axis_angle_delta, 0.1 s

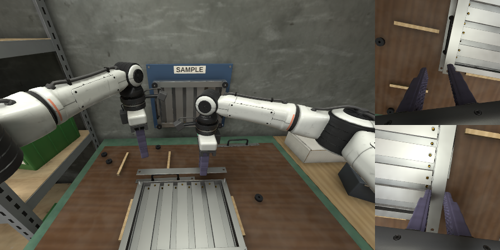R 512 -185 87, 0 0 -100, 97 -24 0, 25. L 593 12 155, 0 0 -100, -100 -9 0, 40. Base. Camera 157 -25 506, 82 -24 -52, -28 -96 0

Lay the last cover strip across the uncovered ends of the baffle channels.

right position: -0.9 0.3 -0.2; rotation: 0.91 -0.41 -0.06 0.1; gripper: 0.0
left position: 0.0 0.0 0.0
base: 0.0 0.0 0.0
